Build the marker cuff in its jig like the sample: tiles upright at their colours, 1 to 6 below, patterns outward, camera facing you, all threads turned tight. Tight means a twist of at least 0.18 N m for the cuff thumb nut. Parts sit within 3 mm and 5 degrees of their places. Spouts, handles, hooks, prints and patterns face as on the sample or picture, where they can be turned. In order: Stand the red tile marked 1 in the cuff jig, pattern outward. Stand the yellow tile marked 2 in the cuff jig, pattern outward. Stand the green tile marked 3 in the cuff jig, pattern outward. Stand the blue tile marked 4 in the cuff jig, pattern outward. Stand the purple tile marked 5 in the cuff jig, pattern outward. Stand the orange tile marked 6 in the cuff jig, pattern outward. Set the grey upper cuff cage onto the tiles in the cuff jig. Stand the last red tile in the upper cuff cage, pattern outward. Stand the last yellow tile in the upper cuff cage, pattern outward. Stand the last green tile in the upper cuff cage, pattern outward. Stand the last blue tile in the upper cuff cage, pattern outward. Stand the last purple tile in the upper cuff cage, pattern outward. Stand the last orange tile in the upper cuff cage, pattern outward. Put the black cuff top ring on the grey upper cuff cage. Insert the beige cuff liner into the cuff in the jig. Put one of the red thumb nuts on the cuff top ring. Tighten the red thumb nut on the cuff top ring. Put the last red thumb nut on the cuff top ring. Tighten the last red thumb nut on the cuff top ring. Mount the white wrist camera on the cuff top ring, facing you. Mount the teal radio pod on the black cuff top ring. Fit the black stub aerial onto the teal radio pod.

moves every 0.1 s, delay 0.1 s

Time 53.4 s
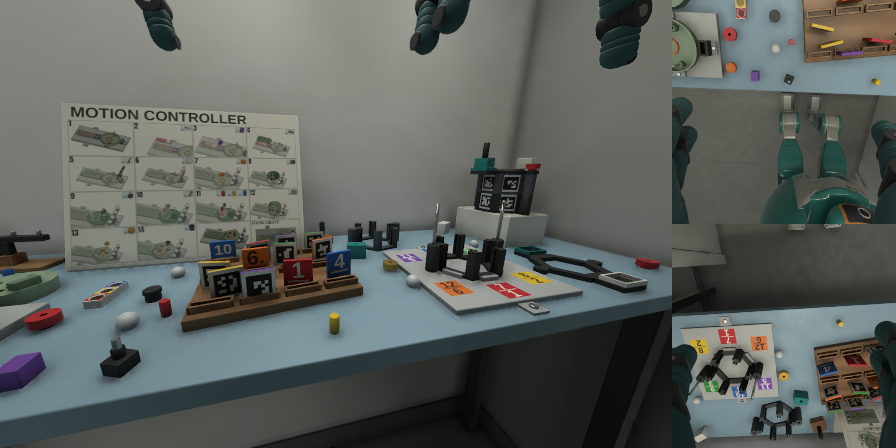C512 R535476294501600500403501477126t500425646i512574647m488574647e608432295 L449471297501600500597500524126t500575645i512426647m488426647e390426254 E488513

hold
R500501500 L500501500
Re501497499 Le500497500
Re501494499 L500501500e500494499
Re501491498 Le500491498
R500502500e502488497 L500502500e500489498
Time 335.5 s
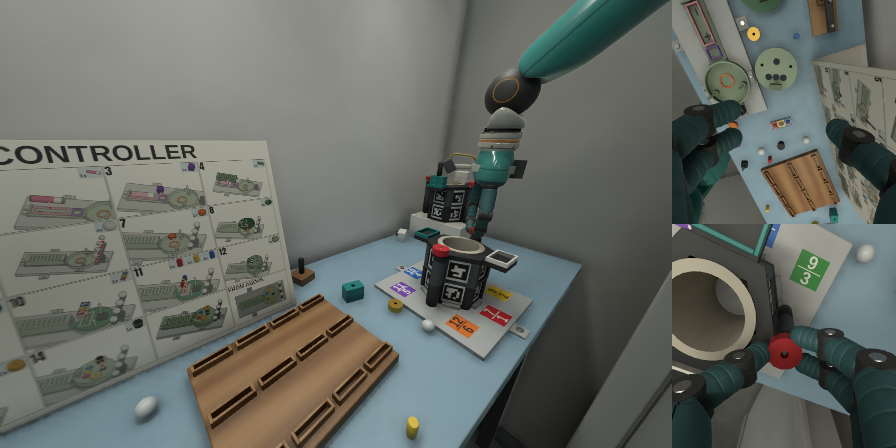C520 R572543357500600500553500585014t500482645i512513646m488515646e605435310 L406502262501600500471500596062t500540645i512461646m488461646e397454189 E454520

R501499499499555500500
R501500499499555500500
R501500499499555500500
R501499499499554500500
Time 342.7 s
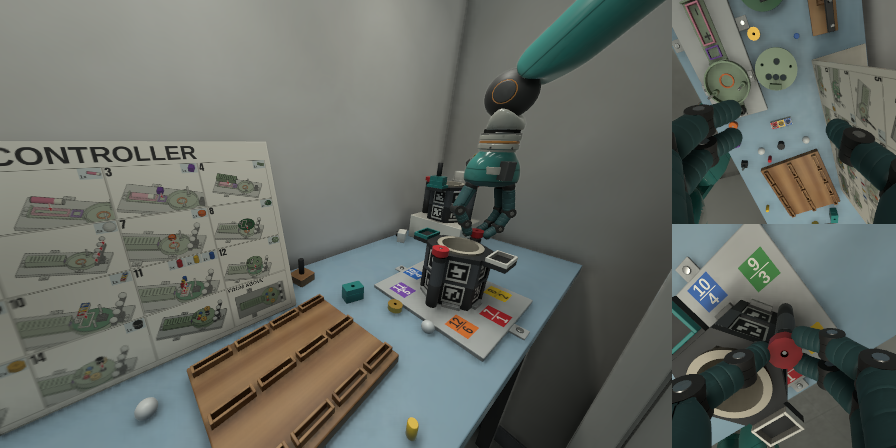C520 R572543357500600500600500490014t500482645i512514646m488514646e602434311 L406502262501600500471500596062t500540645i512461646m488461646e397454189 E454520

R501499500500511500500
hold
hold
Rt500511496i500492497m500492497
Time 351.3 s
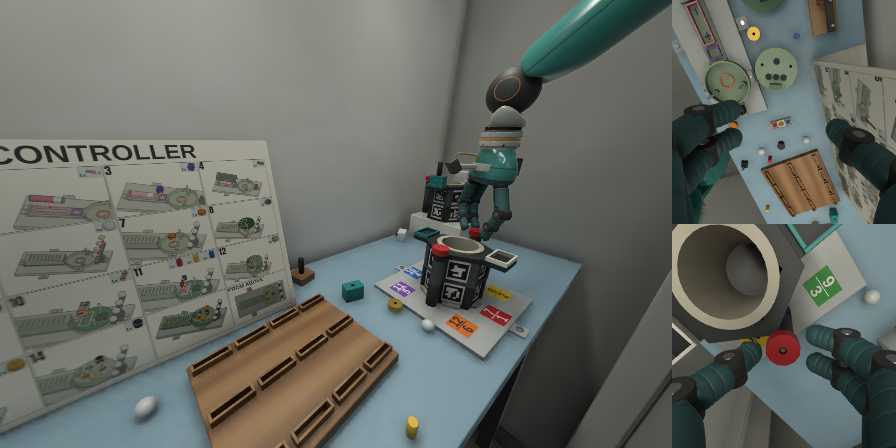C520 R573542357500600500487500599032t500475646i512524647m488524646e606436310 L406501262501600500471500596062t500540645i512461646m488461646e397454189 E454520

R500500499501445500500
R500500500501445500500
R500500500501446500500
R500500500501446500500
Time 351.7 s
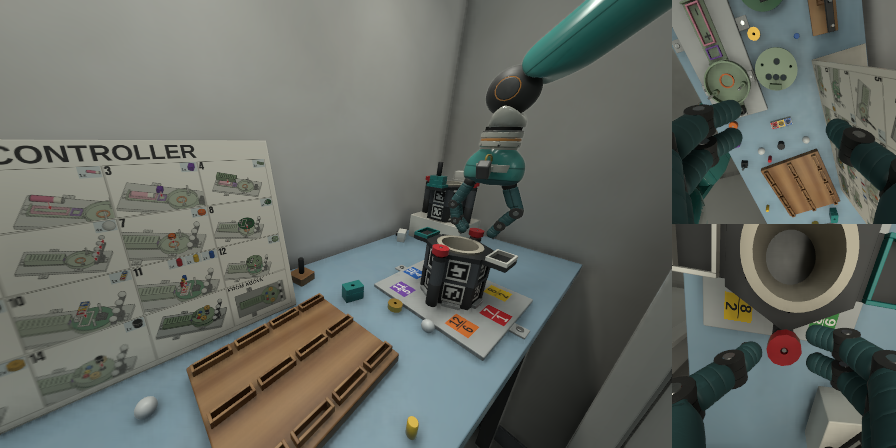C520 R573542357500600500418500557032t500475646i512524647m488524646e608437309 L406501262501600500471500596062t500540645i512461646m488461646e397454189 E454520

R500500500501446500500
R500500500501446499500
R500500500501446499500
R500500500501446500500
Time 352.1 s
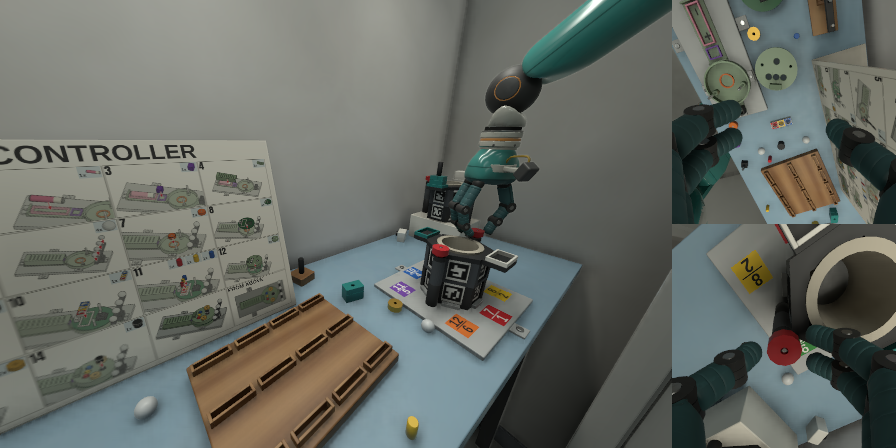C520 R573542357500600500402500479032t500475646i512524647m488524646e608438309 L406501262501600500471500596062t500540645i512461646m488461646e397454189 E454520

R500500500501446500500
R500500500501446500500
R500500500501446500500
R500500500501446500500
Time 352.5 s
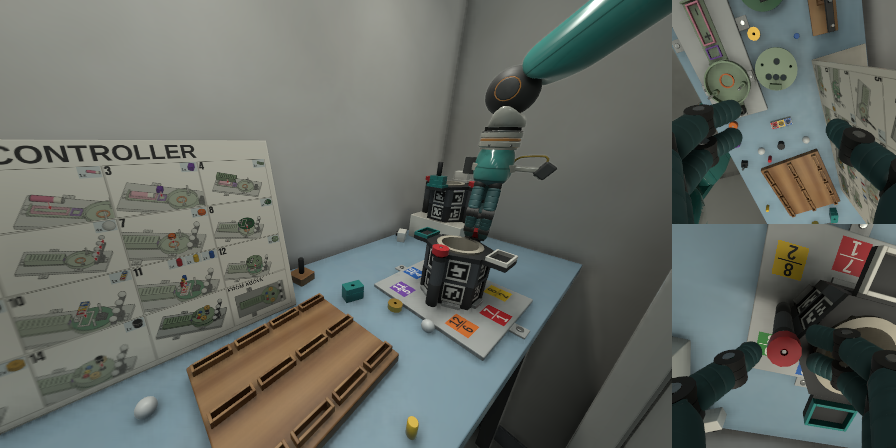C520 R573542357500600500449500414032t500475646i512524647m488524646e609439309 L406501262501600500471500596062t500540645i512461646m488461646e397454189 E454520

R500500500501445500500
R500500500501449500500
R500500500501469500500
R500500500500489500500
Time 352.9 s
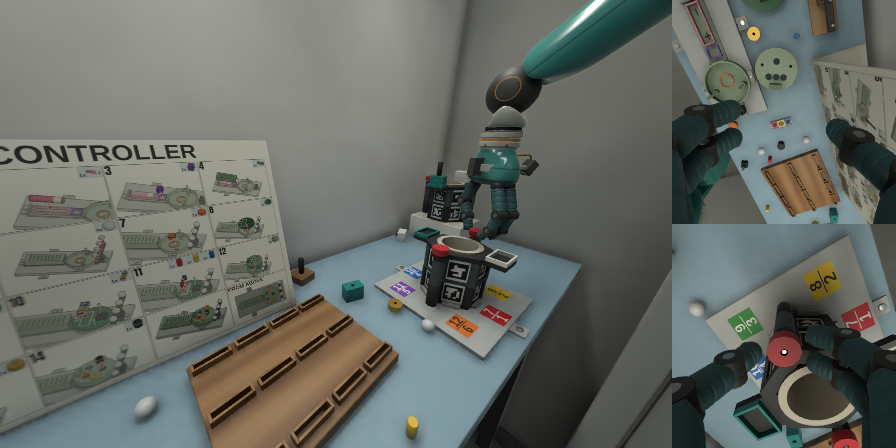C520 R573542357500600500523500403032t500475646i512524647m488524646e610439309 L406501262501600500471500596062t500540645i512461646m488461646e397454189 E454520

hold
hold
R500500500500505500500t500504500i500495500m500496500
R500501500500510500500t500505500i500494500m500495500
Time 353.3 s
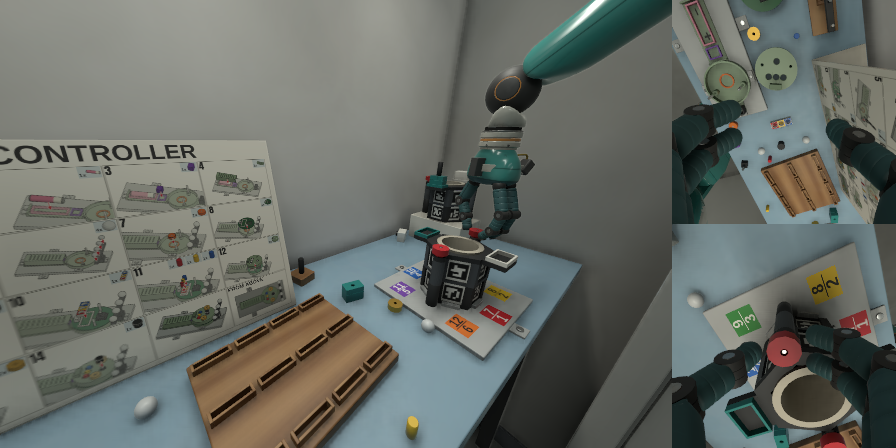C520 R573542357500600500526500403032t500475646i512524647m488524646e610439309 L406501262501600500471500596062t500540645i512461646m488461646e397454189 E454520

R500501500500523500500t500505500i500494500
R500501500499536500500t500505500i500494500m500495500
R500501500499545500500t500501500i500494500m500495500
R500500500499551500500i500494500m500495500
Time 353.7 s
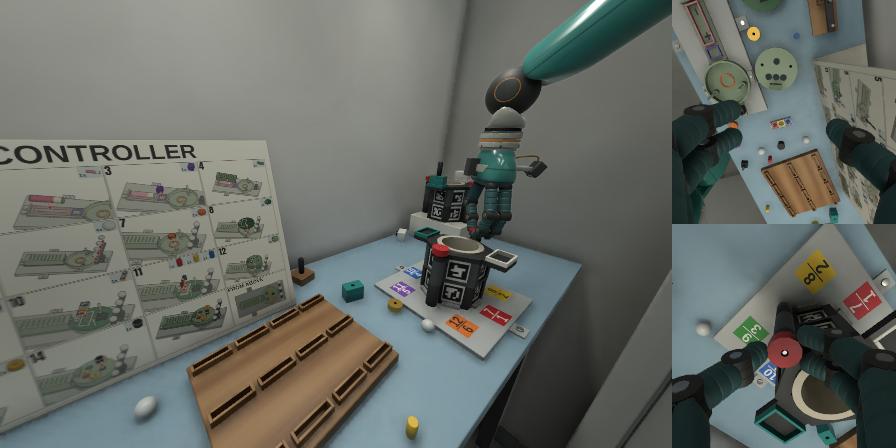C520 R573543357500600500484500401020t500480646i512517647m488518646e609439309 L406501262501600500471500596062t500540645i512461646m488461646e397454189 E454520

R500500500499554500500t500499500i500499500m500495500
R500500500499555500500t500502499i500498499m500499500
R500500501499555500500t500515494i500489495m500491496
R500500501499554500500t500527487i500480490m500482491
